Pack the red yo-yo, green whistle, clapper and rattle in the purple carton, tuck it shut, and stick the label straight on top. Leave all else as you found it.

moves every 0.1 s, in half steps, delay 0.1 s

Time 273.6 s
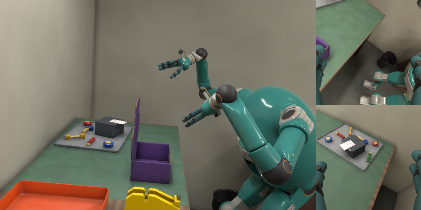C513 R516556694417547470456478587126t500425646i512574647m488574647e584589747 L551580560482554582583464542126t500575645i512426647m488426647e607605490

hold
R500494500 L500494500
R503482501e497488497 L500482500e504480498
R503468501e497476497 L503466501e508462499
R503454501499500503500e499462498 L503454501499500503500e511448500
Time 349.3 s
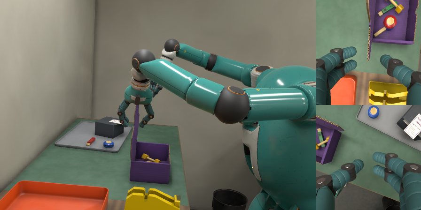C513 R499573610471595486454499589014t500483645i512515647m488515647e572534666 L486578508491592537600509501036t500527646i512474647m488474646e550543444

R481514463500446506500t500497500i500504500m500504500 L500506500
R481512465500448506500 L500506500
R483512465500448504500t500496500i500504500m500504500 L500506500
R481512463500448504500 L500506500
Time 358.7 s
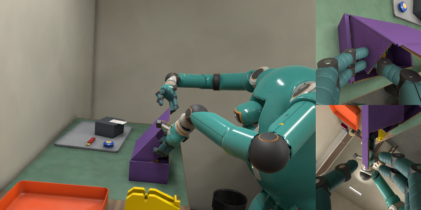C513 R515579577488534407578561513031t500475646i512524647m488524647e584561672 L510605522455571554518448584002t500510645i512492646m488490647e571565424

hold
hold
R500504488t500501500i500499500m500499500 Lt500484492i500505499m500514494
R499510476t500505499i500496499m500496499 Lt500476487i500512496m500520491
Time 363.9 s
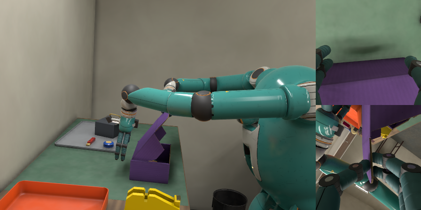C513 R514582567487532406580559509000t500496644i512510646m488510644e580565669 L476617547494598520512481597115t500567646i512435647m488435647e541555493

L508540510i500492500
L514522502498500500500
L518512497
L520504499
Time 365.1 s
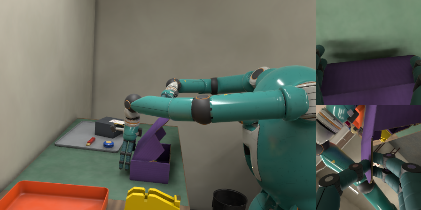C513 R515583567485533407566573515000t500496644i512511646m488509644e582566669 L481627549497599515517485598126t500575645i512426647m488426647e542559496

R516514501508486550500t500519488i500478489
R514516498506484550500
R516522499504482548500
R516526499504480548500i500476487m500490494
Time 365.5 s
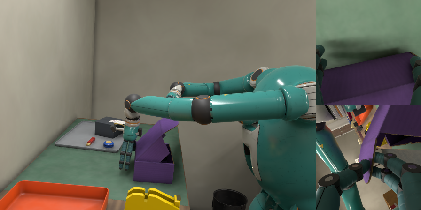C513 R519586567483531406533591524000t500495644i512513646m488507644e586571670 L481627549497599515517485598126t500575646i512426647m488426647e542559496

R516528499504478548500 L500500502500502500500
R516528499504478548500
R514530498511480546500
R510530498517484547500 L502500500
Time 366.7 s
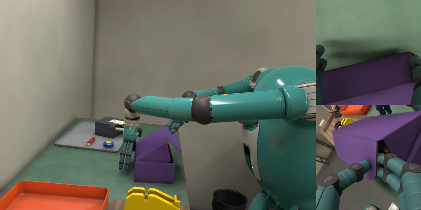C513 R525603567466548419445559559000t500496643i512512646m488512646e593576671 L481627549497599515517485598126t500575646i512426647m488426647e542559496

Rt500497500i500501499m500500498 Lt500502499
Ri500501499
Rm500500499
hold
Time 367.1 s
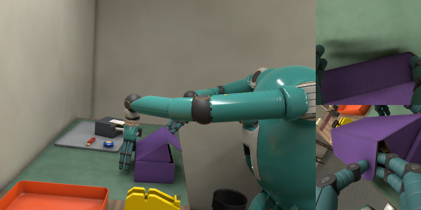C513 R525603567465549420443557560004t500493643i512515646m488512645e593576672 L481627549497599515517486598126t500575645i512426647m488426647e542559496

hold
R500498508514516490500t500498500i500502500m500502500 L504498498500494500500
R497492518527530483500t500493501i500504500m500506500 L508498498500486500500
R495490518534524489500t500489501i500506500m500508501 L510500496500484500500
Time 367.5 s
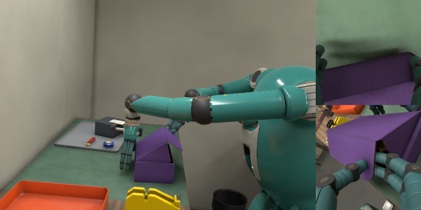C513 R525603569462556426450555567008t500489644i512516646m488514645e592574672 L482627549497599515513486598126t500575645i512426647m488426647e542559495

R494496514536510497500t500489502i500505501 L510502496500486500500
R492500510536500503500t500487501i500505501m500506502 L506500498500490500500
R492500508532494505500t500488500i500505500m500505501
R492502506528492503500t500489500i500505500m500506501
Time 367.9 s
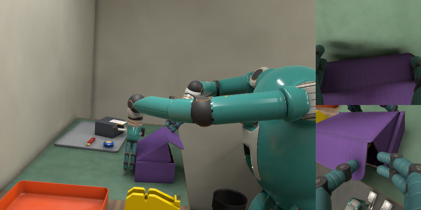C513 R524603572458572445455536582030t500474645i512522646m488522646e585569670 L484627549496599514504486599126t500576645i512426647m488426647e542560491

R492504504524492503500t500491499i500505500m500506500 Lt500499500
R490504504522492503500t500492499i500506500m500506500
R490506504520492503500t500495500
hold
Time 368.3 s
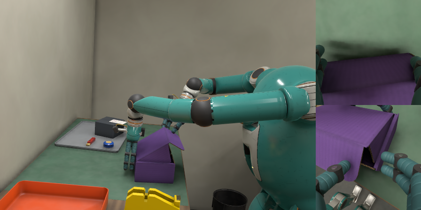C513 R522603574459580455449521584048t500462644i512528646m488528646e578566667 L484627549496599514504486599126t500575645i512426647m488426647e541560491

R496502500504498500500t500501501
Rt500503501
R498502498t500505501
Rt500507500 Lt500500501
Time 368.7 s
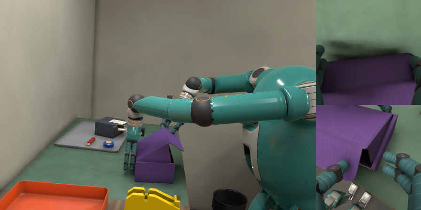C513 R521603574460581457447518583051t500461645i512530646m488530646e576565666 L484627549496599514504486599126t500575645i512426647m488426647e542560491

Rt500507500
Rt500508500
R494504502504498502500t500504500i500503500m500503500
R484508503510488508500t500504500
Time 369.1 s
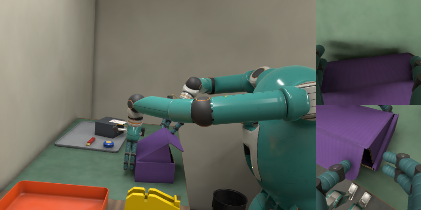C513 R521604573460581457447518583048t500465646i512530646m488530646e576565666 L483627549496599514504486599126t500576646i512426647m488426647e542560491

R476514503514482512500t500500499i500506500m500506500
R472516503516480512500
R470514503518478513500t500498499i500506500m500507500
R470510501518474515500t500499500 Lt500499500
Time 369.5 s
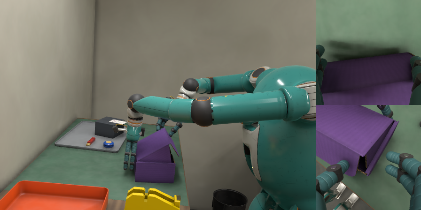C513 R517606574459582459435505576058t500461645i512536646m488535646e575565665 L483627549496599514503486599126t500575646i512426647m488426647e542560491

R474508499516470514500t500497500i500506500m500506500
R476504495516466514500
R478500491514462514500t500497500i500507500m500506500
R480498489514460512500m500505500
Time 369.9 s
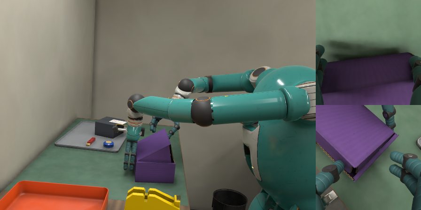C513 R513607573460582458419490558070t500454645i512541646m488541646e572563663 L483627549496599514503486599126t500575646i512426647m488426647e541560491

R480498487514460512500t500498501i500504500m500505500 Lt500500499
R483498483514458514500
R487496480514456514500t500502501m500501500 Lt500501499
R491496478514456514500
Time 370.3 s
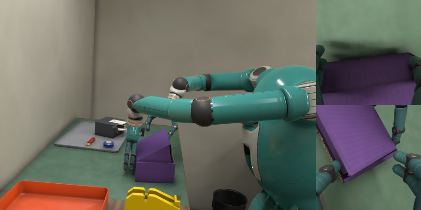C513 R510606570466582455407478529080t500448645i512546646m488547646e569561661 L483627549496599514503486599126t500574645i512426647m488426647e541560491

R495496478514456514500t500505500 Lt500502500
R497496478516456514500t500506500
R497496480512462512500t500507500 Lt500502500
R496498488506480508500t500507500
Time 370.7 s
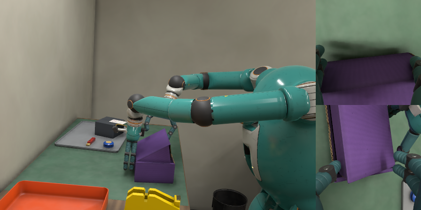C513 R509605566473584453406467495080t500449645i512546646m488546646e565558658 L483627549496599514503486599126t500575646i512426647m488426647e541560491

Rt500507500
Rt500507500
Rt500507500
hold
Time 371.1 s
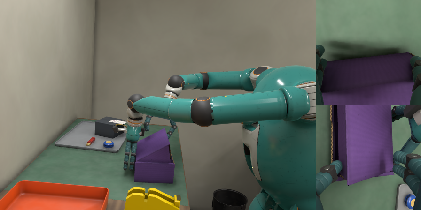C513 R509605565474584453407465489077t500451645i512546646m488546646e564558657 L483627549496599514503486599126t500576646i512426647m488426647e541560491

Rt500507501 Lt500500499
hold
hold
hold
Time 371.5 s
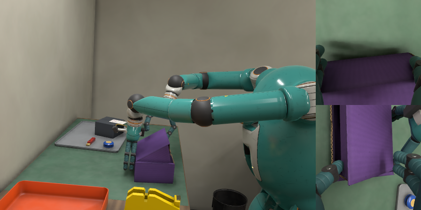C513 R509605565474584453407465489075t500454646i512546646m488546646e564558657 L483627549496599514503486599126t500574645i512426647m488426647e541560491

hold
R494512498500498488500t500502500i500498500m500497500
R492524496501498476500t500505499i500496500m500496500 Lt500502500
R494528496501498470500t500514499i500489500m500489500
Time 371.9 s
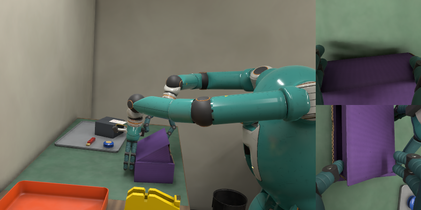C513 R509606565480586454405471488074t500454646i512545646m488545646e563558656 L483627549496599514503486599126t500574645i512426647m488426647e541560491

R498526498501498470500t500518498i500487499m500488499
R500522498501500478500t500499500i500501500m500501500
R506522500503500484500t500494500i500507500m500504500
R510524500t500489500i500511501m500507501
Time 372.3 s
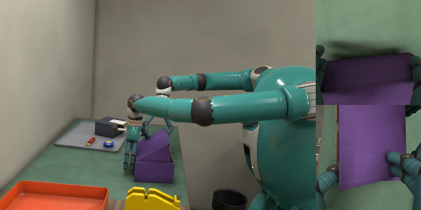C513 R509610564495589455402488487065t500459645i512538646m488543646e559559650 L483627549496599514503486599126t500576645i512426647m488426647e542560491

R510520500502500492500i500505500m500501501
R512520500504502494500t500493500i500507500m500502501
R510520500504502494500t500495500i500506500m500501502
R510526500t500495500i500506500m500500502
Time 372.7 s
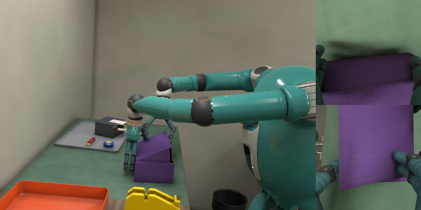C513 R511612564496590457401490487086t500447645i512547647m488554645e558560650 L483627549496599514503486599126t500576645i512426647m488426647e542560491

R510532500500500492500t500499500m500496502 Lt500499500
R508528500t500502500m500492502
R504514500500500494500m500490502
Rm500489502
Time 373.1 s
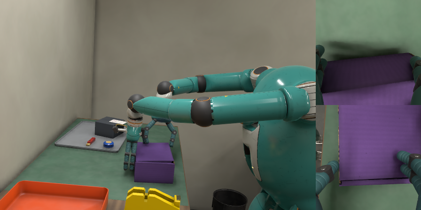C513 R512615565497590457401491487092t500446645i512551647m488559646e559561649 L483627549496599515504486599126t500575645i512426647m488426647e541560491

Rt500506500i500496500m500493501
R504506500t500515500i500489500m500487501
R510492498t500524499i500482499m500480501
R516478495t500523499
R527476479t500516499i500492500
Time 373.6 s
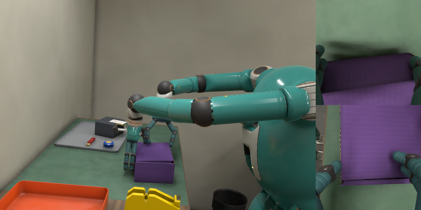C513 R513615565498591458401492487079t500453646i512541646m488556646e559561650 L483627549496599514504486599126t500575645i512426647m488426647e541560491

R539484463t500508499i500498500m500492500
R547492453t500508499i500494500m500491499
R549498456t500487501i500511501m500504500
R539508465t500480501i500518501m500512500e492502490
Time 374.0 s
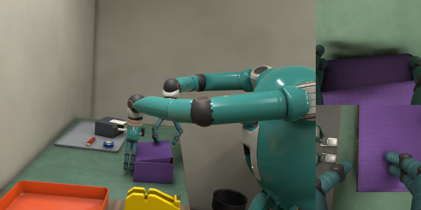C513 R521611558499591458401493487051t500468645i512533646m488539647e558560649 L484627549496599514504486599126t500575645i512426647m488426647e541560491

R519510483i500518500m500515499
Rm500512499
R500502500m500508499
Rm500501500
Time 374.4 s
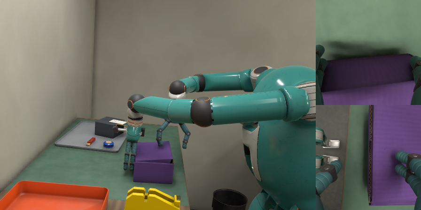C513 R526612554499591458401493487085t500449646i512550647m488552646e557560647 L483627549496599514504486599126t500575645i512426647m488426647e541560491

R500500500500500500500m500498501
R500504500m500497501
R500510500
R500512500
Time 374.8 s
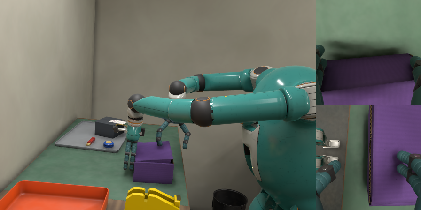C513 R526612554499591458401493487087t500448646i512551646m488553647e557560647 L483626549496599514504486599126t500575645i512426647m488426647e541560491

R500514500m500498500
R500514500
R500514500
R500514500 L500500500
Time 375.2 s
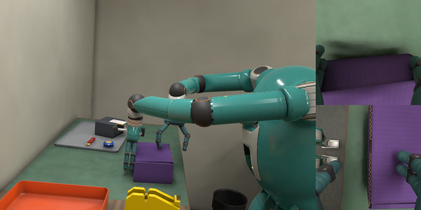C513 R526615554499591458401493487086t500448646i512551646m488552647e557561647 L483627549496599514504486599126t500575645i512426647m488426647e541560491

R500514500
hold
hold
hold
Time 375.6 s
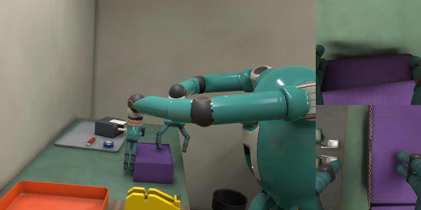C513 R526616554498590457401492487086t500448646i512551646m488552646e557562647 L484627549496599514504486599126t500575645i512426647m488426647e541560491

R488492514488514490500t500501500i500499500m500498500 L498496500
R473476527477528483500t500506500i500495500m500494500 L496492500
R463462541465542477500t500516499i500488500m500487500 L496488500
R462458547459548473500t500518499i500485500m500486500 L496488498
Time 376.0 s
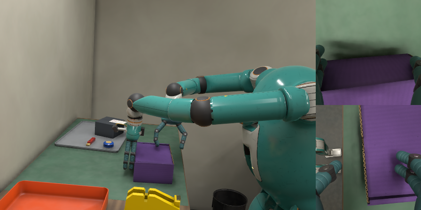C513 R522613557499585448400500502080t500451646i512549646m488548646e560563651 L483626549496599514504486599126t500575645i512426647m488426647e541560491

R464462551453552470500t500497500i500499500m500500501 L496488498
R466464549451554468500t500499500i500498500m500499500 L496486496
R470470547451554468500t500494500i500504500m500504500 L496486494
R475476543451552466500t500501500i500499500m500499500 L494484490
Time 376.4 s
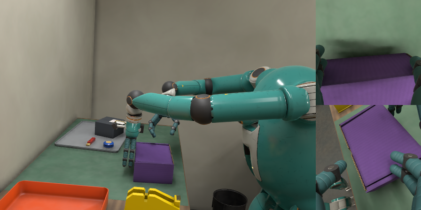C513 R514604567491564424411529535066t500458646i512541647m488541647e572566662 L482623548496599514504486599126t500575645i512426647m488426647e541558491

R477484537449552464500 L494484488
R479490531451550464500t500503500i500497500m500497500 L495486484
R481494529451548462500t500506500i500495500m500495500 L495488480
R481496525449548460500t500503500i500497500m500497500 L495488478
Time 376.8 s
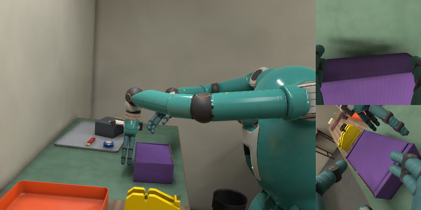C513 R508599575473539412441566547064t500459646i512540647m488540647e584573669 L481619545496599514504486599126t500575645i512426647m488426647e540556489

R481502521449546460500t500505500i500496500m500496500 L495488476
R481506521447544458500t500512498i500490499m500490499 L497488474
R481508521447542458500t500504500i500497500m500497500 L497490472
R483510521447542458500t500510498i500491499m500491499 L497490470
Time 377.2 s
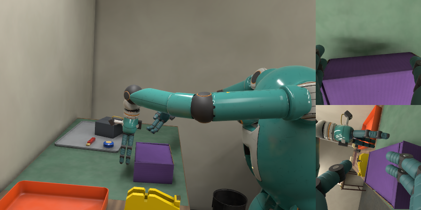C513 R503599581451517414481594529047t500468645i512533646m488533646e594581670 L480616540495599514504486599126t500575645i512426647m488426647e540555484

R483510521445540458500t500497501i500501500m500501500 L497488470502498502500
R481512521443538460500t500499500i500500501m500500501 L497486470502498504500
R481514523443538462500t500497501i500501500m500501500 L497488470
R481516525441538462500 L497488472500498504500
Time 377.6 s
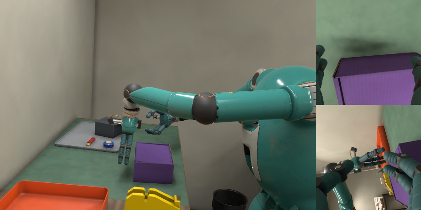C513 R498601586431503428516598489046t500469645i512531647m488532647e602591667 L479614533493599515504485599126t500575645i512426647m488426647e540554477

R481518527439536462500t500505499i500496499m500495499 L499486472500498504500
R483518529439536464500t500503500i500497500m500497500 L499486470502498504500
R483520531439536464500t500505500i500497500m500496500 L499486470502498506500
R481520533437536466500t500512497i500491498m500491498 L499486472500498506500
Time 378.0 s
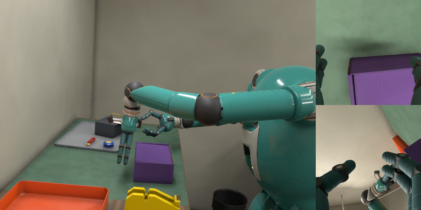C513 R494605593414498450532575442040t500472645i512528646m488528646e609602660 L479611527490598516503485599126t500575645i512426647m488426647e541553470

R481518533435536470500t500501500i500500501m500499500 L499486472498498506500
R483520535435536472500t500507498i500494499m500494499 L499486472498498508500
R483516537435536474500t500497502i500499501m500500501 L501486472498498508500
R483516539433536476500t500503500i500497500m500497500e513550416 L501484472496500508500
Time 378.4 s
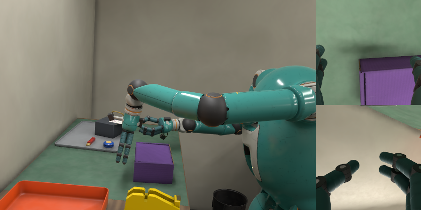C513 R490609602403501475525530408028t500478644i512524646m488523646e614613649 L478607521484598514502486599126t500575645i512426647m488426647e543551463

R483516539433536480500t500499502i500499501m500499501 L501484474496500508500
R481516541433536482500t500504500i500497500m500497500 L499484474496498510500
R481514543430538484500t500511497i500491498m500492498 L501486474496498508500
R481512543430538486500t500502500i500498500m500498500 L501486476496500508500
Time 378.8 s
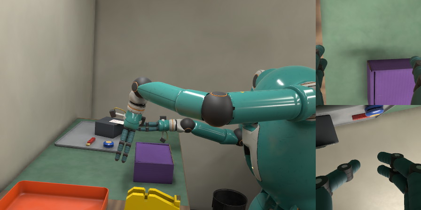C513 R486613611400510498499478402024t500480645i512521646m488521646e615622630 L478604515477597511502489599126t500575645i512426647m488426647e544549456

R483510545430538488500t500496501i500501501m500502501 L501486478496500508500
R482510547430538490500 L501486482498500508500
R480508547432540494500m500502501 L499486482498500506500
R481506545432540496500i500501500 L499488482496498506500
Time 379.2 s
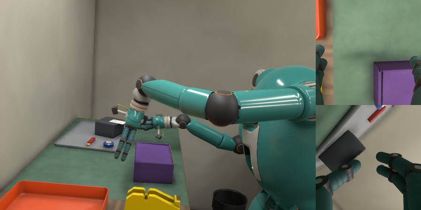C513 R482616622404523518471434430024t500479645i512520647m488521646e609625610 L479601510472596509503492600126t500575645i512426647m488426647e546547451

R483506543432538496500 L501488484496498506500
R485506544436536498500 L501490484498500504500
R487504538444532500500 L500490486498500504500
R489504532452530500500 L500490488
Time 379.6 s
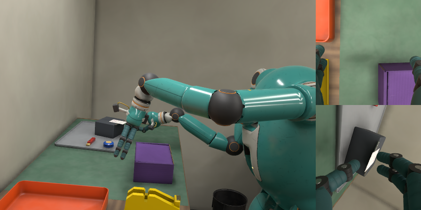C513 R478618631412537528457412479025t500478645i512521647m488521647e598622595 L478598506468595506502494600126t500575645i512426647m488426647e548546448

R489502528456526501500 L500490488498500502500
R491502526462522501500 L498492488498500502500
R495502516476514499500
L500498498
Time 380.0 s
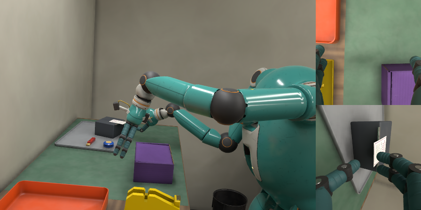C513 R476619637417546531456411515025t500478645i512521647m488521647e589617589 L478597504467594505502496600126t500575645i512426647m488426647e548544446

hold
hold
hold
hold
R482500503
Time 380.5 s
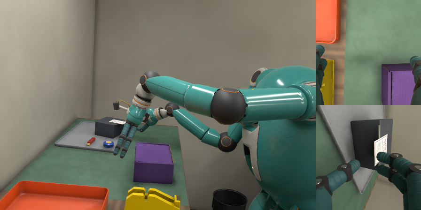C513 R476619637417547531456412517025t500478645i512521647m488521647e587616589 L478596504467594505502496600126t500575645i512426647m488426647e549544446

R464502507m500499500
R462502509500502500500t500503499i500497499m500497499
R470502509t500503500i500497500m500496500
R474500511t500502500i500498500m500498500
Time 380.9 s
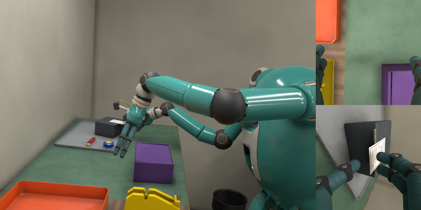C513 R470620638418547531456412517022t500480645i512519646m488519646e583614591 L478596504467594505502496600126t500575645i512426647m488426647e549544446

R476500511t500505499i500496499m500496499
R486500506t500501500i500499500m500499500
R494500502t500504499i500497499m500496499
Rt500500501i500500501m500499500
